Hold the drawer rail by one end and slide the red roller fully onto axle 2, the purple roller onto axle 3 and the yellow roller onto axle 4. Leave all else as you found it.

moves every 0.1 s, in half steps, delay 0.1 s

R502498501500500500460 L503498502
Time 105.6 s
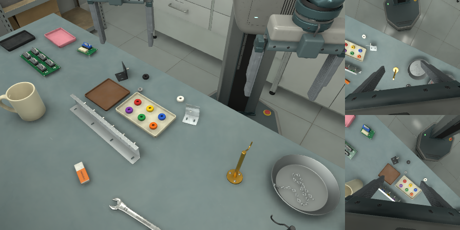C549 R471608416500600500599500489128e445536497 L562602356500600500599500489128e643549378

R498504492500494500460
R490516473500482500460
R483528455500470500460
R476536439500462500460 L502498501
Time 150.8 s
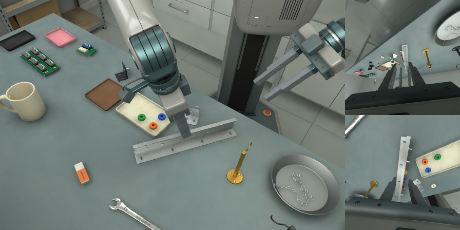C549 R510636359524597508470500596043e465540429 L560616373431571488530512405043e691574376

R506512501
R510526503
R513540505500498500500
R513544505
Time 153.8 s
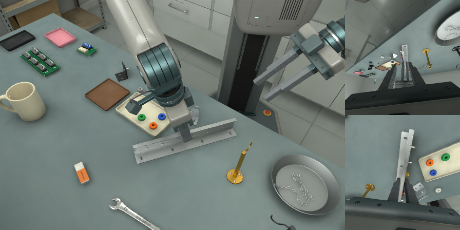C549 R513646360525597508470500595018e465544426 L559616373431571488530512405043e691574376

R503498502500500500497
hold
R501496503500500500497
hold
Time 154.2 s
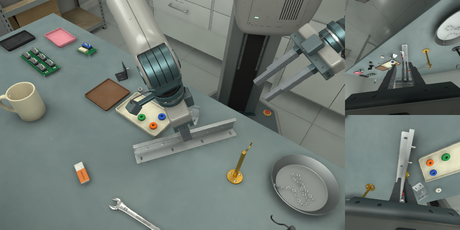C549 R513646360525597508470500595012e466544426 L559616373431571488530512405043e691574376

R502496501
hold
hold
hold
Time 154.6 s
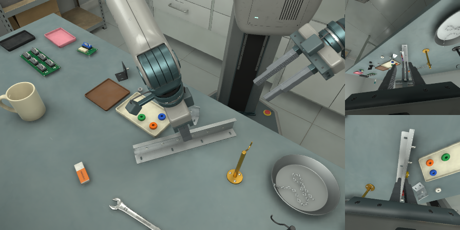C549 R513646360524597508470500595011e466544426 L559616373431571488530512405043e691574376

hold
hold
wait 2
R502496501500500500495
R502492501
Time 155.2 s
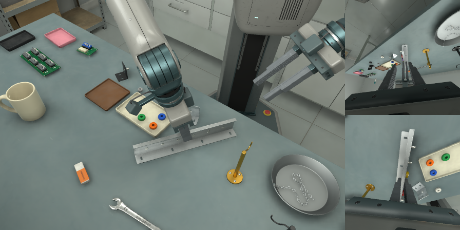C549 R513646360524597508470499595011e466544426 L559616373431571488530512405043e691574376

R501480503500502500500
R496460502502504501500
R491434504504506500500
R483414506506508501500e498480515
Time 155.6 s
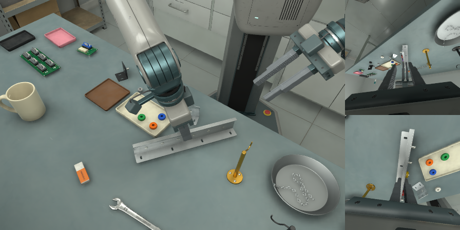C549 R512643360524597509471499596011e466542427 L559616373431571488530513405043e691574376

R461408512512518500500e486492524
R441418516514526499500e477498531
R423444520515534498500
R415468522514538499500
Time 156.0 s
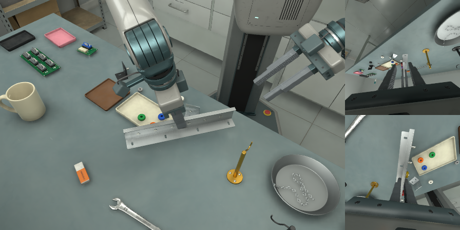C549 R505630361525596512481493598011e462541432 L560616373431571488530513405043e691574376

R411484524514538499500
R411490524513538498500
R411492524514538496500
R411492524514540496500
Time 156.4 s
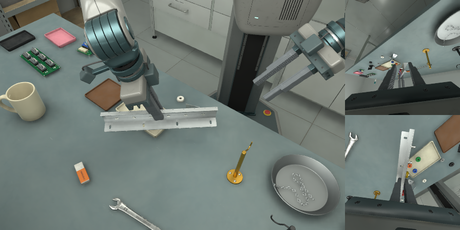C549 R493628364529595514499486599011e458542437 L559616373431571488530512405043e691574376

R411494524514540496500
R412494522514538499500
R412494522514538499500
R412492522513538498500
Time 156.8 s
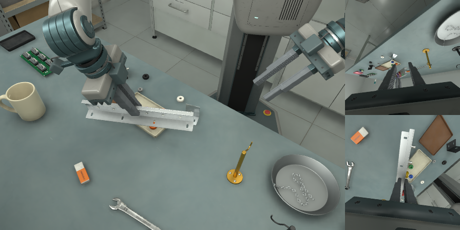C549 R476627368534593514524477594011e452546443 L559616373431571488530512405043e691574376

R412492522514538496500
R411492524514538496500
R411498524513540498500
R414504523509540501500e487516511
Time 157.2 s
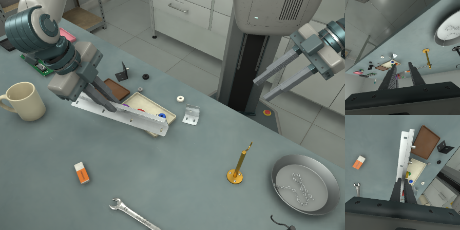C549 R463627371539591513540470586011e450549445 L559616373431571488530512405043e691574376

R423522524500536507500
R435540527490530513500
R457558526481522521500
R475564522475514522500
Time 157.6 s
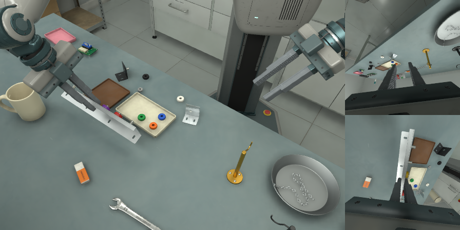C549 R448632375537593505560472575011e444552455 L559616373431571488530513405043e691574376

R491560515475508522500
R500550512477504519500
R502536508483502513500
R502524508488502509500
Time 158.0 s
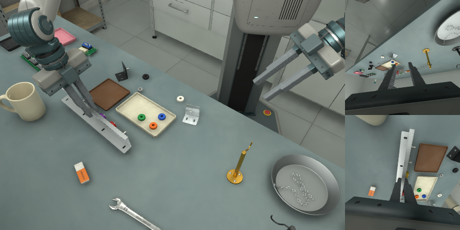C549 R446642377525596490567490574011e440555467 L559616373431571488530512405043e691574376

R501512505492500505500
hold
hold
hold
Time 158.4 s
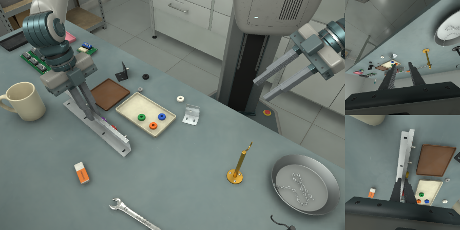C549 R446646378522597486567496574011e439556469 L559616373431571488530512405043e691574376

hold
hold
hold
R504494505
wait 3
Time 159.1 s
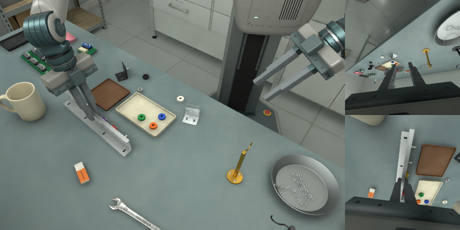C549 R446646378522597486567496574011e439556469 L559616373431571488530512405043e691574376

hold
hold
R502496501500500500532
hold
hold
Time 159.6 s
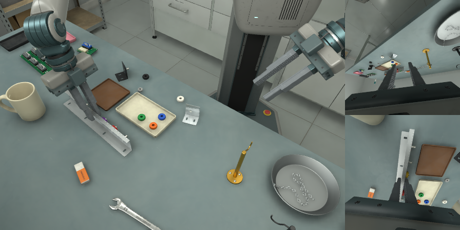C549 R446645378522597486567496574042e439556469 L559616373431571488530512405043e691574376

hold
R500490504 L502498501
R496472507
R492446509
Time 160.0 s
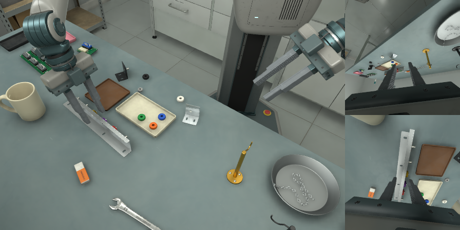C549 R446644378522597486567495574043e439556470 L559616373431571488530512405043e691574376

R490424513
R491408511
R495398509e513462510
R497398505
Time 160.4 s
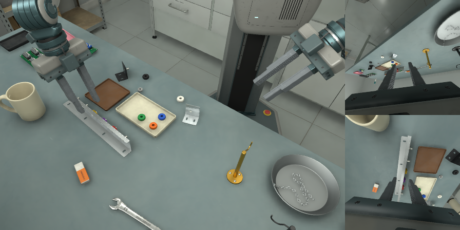C549 R444631379522596486567496574043e439552473 L559616373431571488530512405043e691574376

R500408504
R501430503
R501458503
hold
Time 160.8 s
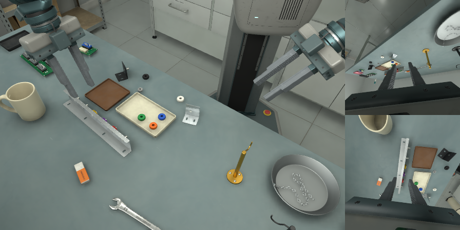C549 R443620380522597486567496574043e441548474 L560616373431571488530512405043e691574376

hold
hold
hold
hold
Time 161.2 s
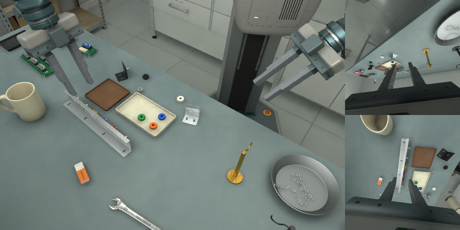C549 R443618380522597486567495574043e441547474 L559616373431571488530512405043e691574376

hold
hold
hold
hold
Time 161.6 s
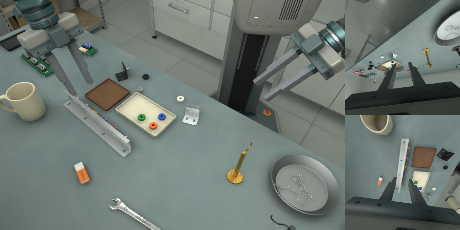C549 R443618380522597486567495574043e441547474 L559616373431571488530512405043e691574376

done
